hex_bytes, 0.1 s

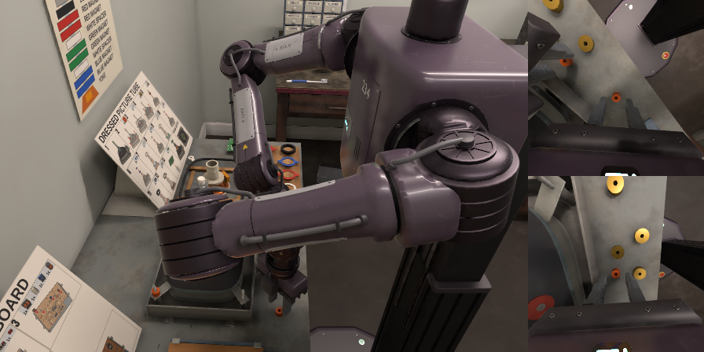R 34 793 665, 0 100 0, 100 0 -4, 34. L 52 793 552, 0 100 0, 68 0 -74, 34. Base. Camera 834, 1 61 79, 100 -2 0

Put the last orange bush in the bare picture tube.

80180583E800800800B0E7FC801856800800800B12800800800
